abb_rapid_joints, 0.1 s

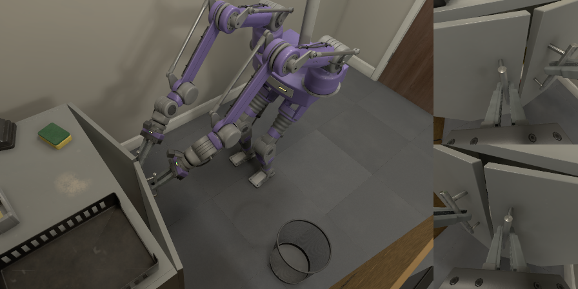R joints -11 63 126 13 31 162, 749 12 693, 74 27 -62, 35 -94 0, 12. L joints 1 62 130 27 33 145, 750 128 684, 76 -24 -61, -30 -95 0, 12. Torso joints 261. Camera 975 690 1666, -42 -46 -78, -79 61 6
T_ROB_R: MoveAbsJ [-10.8,62.5,126.4,12.6,30.7,161.8], vmax, fine, tool0;
T_ROB_R: g_MoveTo 11.8;
T_ROB_L: MoveAbsJ [0.7,61.9,130.1,27.3,32.6,145.4], vmax, fine, tool0;
T_ROB_L: g_MoveTo 11.8;
Set_torso [260.7];

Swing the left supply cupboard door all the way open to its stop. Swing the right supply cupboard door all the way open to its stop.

T_ROB_R: MoveAbsJ [-9.6,56.7,134.9,14.9,31.6,158.9], vmax, fine, tool0;
T_ROB_R: g_MoveTo 0.0;
T_ROB_L: MoveAbsJ [2.6,56.9,138.2,29.0,34.1,143.0], vmax, fine, tool0;
T_ROB_L: g_MoveTo 0.0;
